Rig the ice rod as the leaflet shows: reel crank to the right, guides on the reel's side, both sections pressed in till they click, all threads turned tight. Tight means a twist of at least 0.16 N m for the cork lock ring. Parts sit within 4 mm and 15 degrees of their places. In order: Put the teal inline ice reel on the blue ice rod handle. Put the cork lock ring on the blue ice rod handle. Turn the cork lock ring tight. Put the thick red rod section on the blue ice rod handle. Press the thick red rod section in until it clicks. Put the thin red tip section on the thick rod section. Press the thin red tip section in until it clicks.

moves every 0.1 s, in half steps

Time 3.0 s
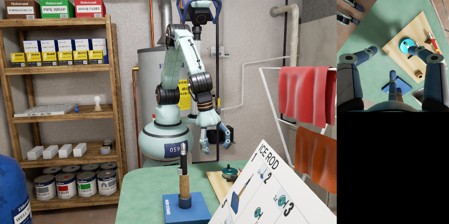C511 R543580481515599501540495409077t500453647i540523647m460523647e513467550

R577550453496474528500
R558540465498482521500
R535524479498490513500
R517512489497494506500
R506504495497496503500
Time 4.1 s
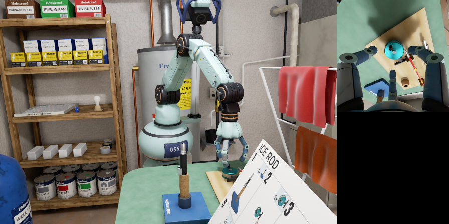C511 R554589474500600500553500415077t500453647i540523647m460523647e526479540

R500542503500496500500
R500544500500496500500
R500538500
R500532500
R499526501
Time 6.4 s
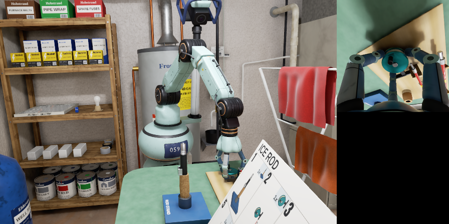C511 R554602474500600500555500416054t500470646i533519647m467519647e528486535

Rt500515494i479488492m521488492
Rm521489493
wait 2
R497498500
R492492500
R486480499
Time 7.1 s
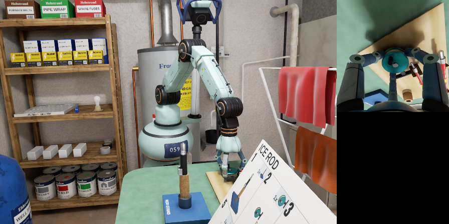C511 R554602474500600500555500416053t500471646i532518646m468519646e528485536

R483466499
R482444501501500499500
R486424505507500496500
R504422519521498494500
R524426532536498486500
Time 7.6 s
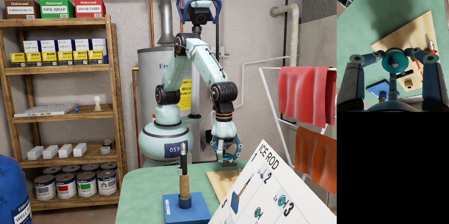C511 R551586476503600507555505417053t500471646i533518646m468519646e523478540

R544422541546494476500
R552420547549490471500
R548424543544488471500
R537438531534488474500
R521466516519494485500
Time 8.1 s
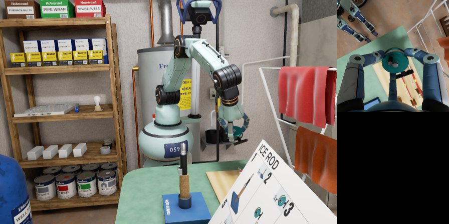C511 R563565488522587545566521427053t500471646i533518646m468519646e523481537

R507490505509498495500
hold
hold
hold
B500499501
B499497502
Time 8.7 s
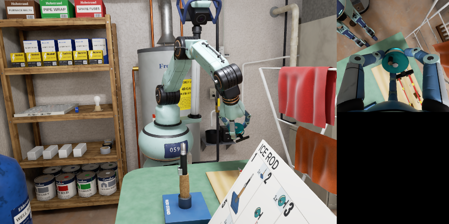C511 R564564489524584548567522429053t500471646i533518646m468519646e523482536

Ri479490493m521489493 B498494503
B498492505
B498490507
B497487508
B496485509
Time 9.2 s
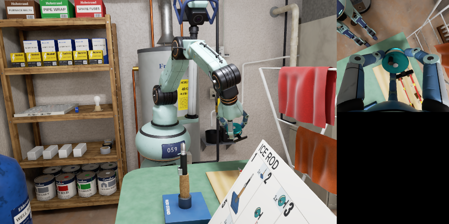C511 R561564489523584549568522430053t500471646i532519646m467519646e519483536

B496483510
B496481511
B496480513
B495477515
B494475516
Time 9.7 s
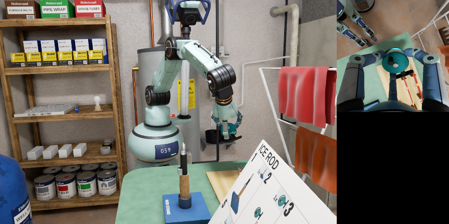C511 R556564490521584549571522433053t500471646i532519646m467519646e511482534

B493473516
B493471517
B493470518
Rm522490493 B493469519
B493467521
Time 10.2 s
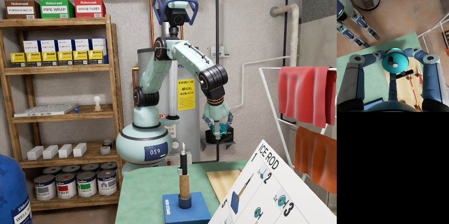C511 R548564491517584551575522438053t500471646i532519646m468519646e500483532

B493466521
B492465522
B492464523
B492463523
B492462523
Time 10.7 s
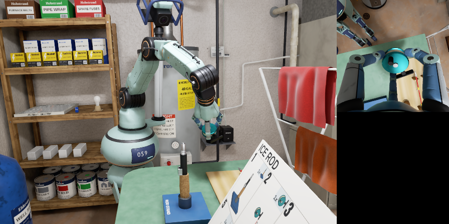C511 R536564492512584552581522445053t500471646i532519646m468519646e486483528

B491461524
B491461524
B491461524
B492461524
B491460525
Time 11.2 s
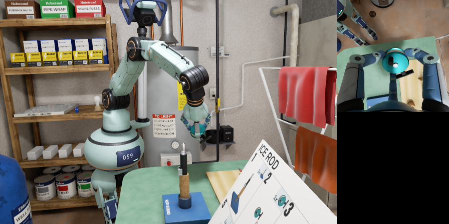C511 R525564491508584553586522453053t500471646i532519646m468519646e471483523

B491460524
B491460525
B491460525
B492461524
B492461524
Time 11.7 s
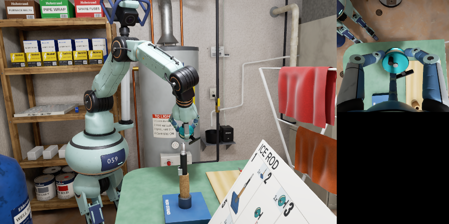C511 R514564489503584553589522460053t500471646i532519646m468519646e457483515

B492463523
B492464522
B492464522
B492465522
B492466521
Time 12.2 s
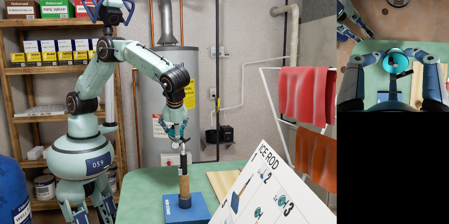C511 R502564486498584554593522469053t500471646i532519646m468519646e444483508

B492468520
B493470519
B494471518
B494472517
B494474516
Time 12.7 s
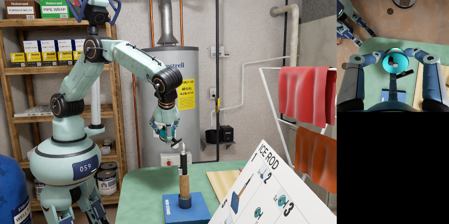C511 R495564484494584553594522476053t500471646i532519646m468519646e434482500

B494475515
B495477514
B495479513
Ri478490493m522490493 B496482512
B496484510
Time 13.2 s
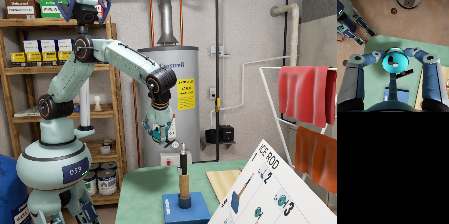C511 R488564480491584553596522481053t500472646i532519646m468519646e427483495

B497486508
B497488507
B498490506
B498493505
B499495503
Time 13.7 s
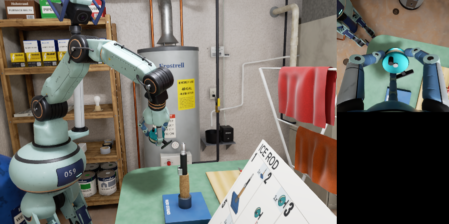C511 R485564479490584553596522484053t500472646i532519646m468520646e424483492

hold
B500499501
B501497503
B502494506
B504490509
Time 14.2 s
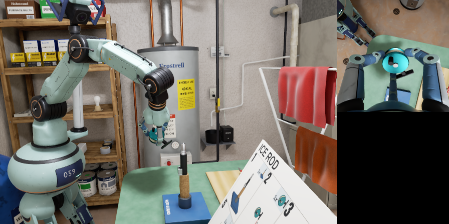C511 R485564479489584552596522484053t500472646i532519646m468520646e424483491

B505487511
B507484514
B508481517
B509479520
B511476522
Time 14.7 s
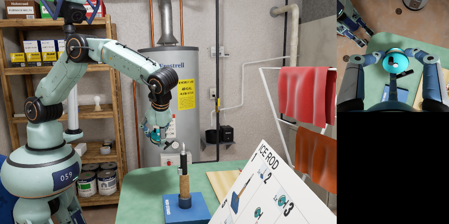C511 R487564476486584552597522490053t500472646i532519646m468520646e425482484

B512473524
B513471526
B514469529
B514468530
B515466531
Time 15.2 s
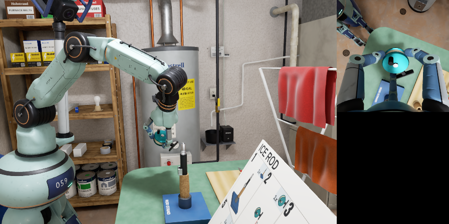C511 R490564471481584550598522501053t500472646i532519646m468520646e428482473

B516464532
B517464533
B517463534
B517462535
Rt500513496i478491493 B517462535
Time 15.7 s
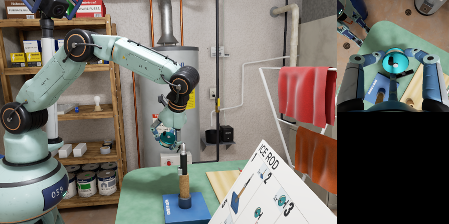C511 R496564465475584547597522513053t500472646i532519646m468520646e434482459

B518462535
B517462535
B517463534
B516464533
B515466531
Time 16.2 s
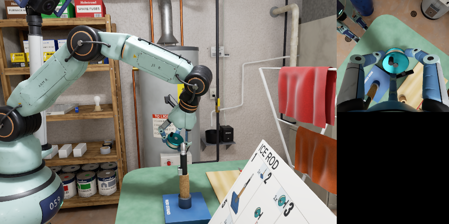C511 R502564460469584543594522526053t500472646i532520646m468520646e441483446

B515467530
Rm522491492 B515468529
B513471527
B512473525
B511475523
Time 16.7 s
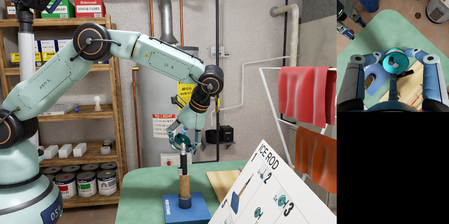C511 R508564457464584540591522536053t500472646i532520646m468520646e449483436

B510477521
B508481517
B507484515
B506486512
B504490509
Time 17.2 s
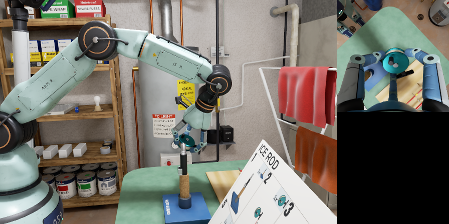C511 R511564455462584537588522542053t500472646i532520646m468520646e454483430

B503493506
B502496504
hold
hold
hold
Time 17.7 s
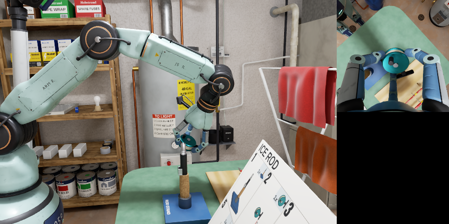C511 R512564455461584537588522543053t500472646i532520646m468520646e455483429

R478480491503500500500
R454460480506498503500
R430444472508498506500
R415438470511496506500
R411440471513496505500
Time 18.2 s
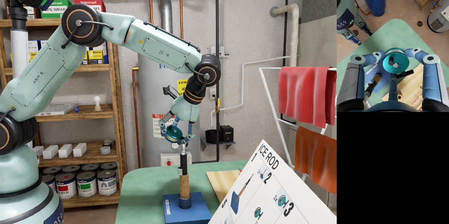C511 R498553450458581541586521545053t500472646i532520646m468520646e444471426

R409448472514496506500
R416464474521496508500
R427480475528496510500
R444496475534496507500
R459508473541498506500
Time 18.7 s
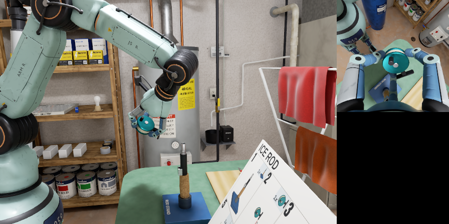C511 R476545443453568557584514552053t500472646i532520646m468520646e431462421

R476520471548502502500
R490530466554506496500
R500534459554512491500
R506534456553516487500
R507532455552520482500
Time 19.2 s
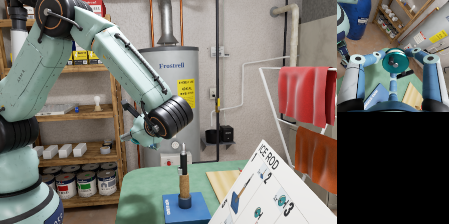C511 R474551435460538583587488548053t500472646i532520646m468520646e441471406

R509532454548524478500
R510532449545528475500
R513530452538528476500
R524530464526524481500
R533532477518518487500
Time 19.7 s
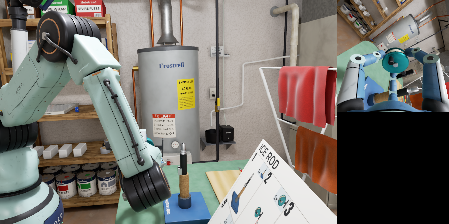C511 R478558422486505599588455514053t500472646i532520646m468520646e448486389

R536530491
R533524500
R522514504
R513506502
R506502500
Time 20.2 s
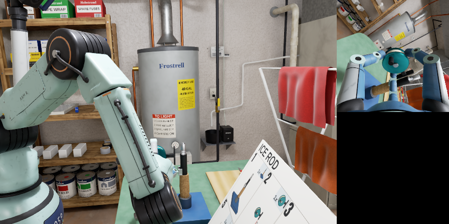C511 R487564421492500600587450507053t500472646i532520646m468520646e452494387

R500500500499502499500
hold
hold
R500500500
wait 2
R506504500
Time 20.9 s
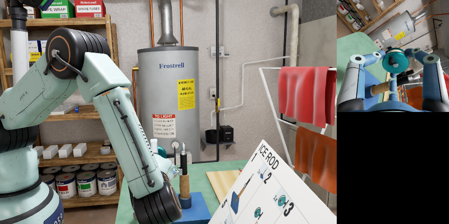C511 R487565421493501600586450507053t500472646i532520646m468520646e452493387

R510508502501500499500
R511510500
R511512500501500499500
R508512500
R504510502
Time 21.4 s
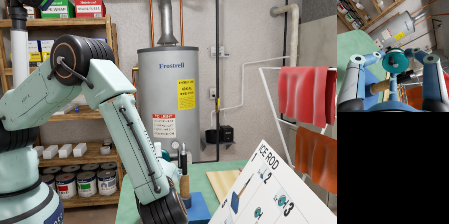C511 R489567421492500600586449507053t500472646i532520646m468520646e454497387

R501512501
R500512500
R500514500
R500514500
R500512500
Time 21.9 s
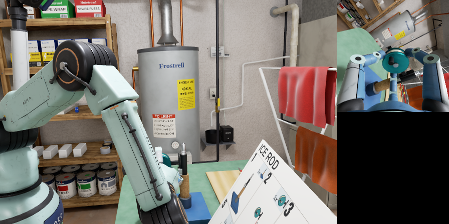C511 R490571421493500600586449506053t500472646i533519646m468521646e455500386

R500508500
R500504500t500511496i477491492
R500504500
hold
hold
